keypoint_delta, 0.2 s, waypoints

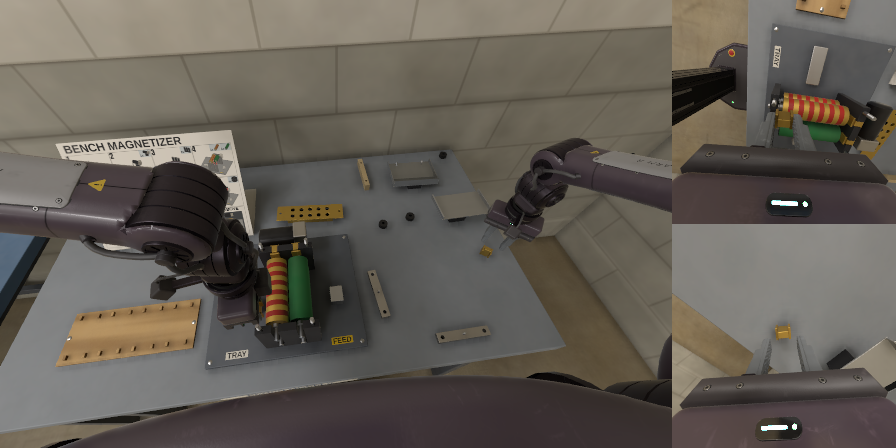R 426 627 396, -1 100 0, -84 -1 54, 37. L -147 486 167, -1 100 0, -19 0 98, 25. Base. Camera 1510, 0 81 59, 100 0 0

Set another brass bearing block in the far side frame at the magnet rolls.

R500500500 L521524485505501496499501505 B500500500
